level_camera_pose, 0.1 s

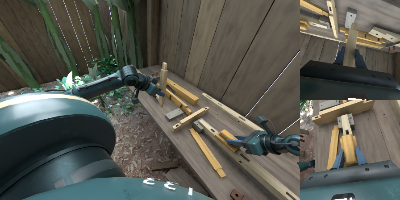R 387 477 281, -31 77 56, 87 -1 50, 33. L 53 340 466, 62 67 41, -55 0 84, 29. Base. Head 42 40. Camera 579, 0 64 77, 100 0 0
R597619320469577556587499550033 L513585366562567541445500584029 B500500500 E500500

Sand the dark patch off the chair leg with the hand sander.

R599621316468576556587499550001 L513585366562567541445500584000
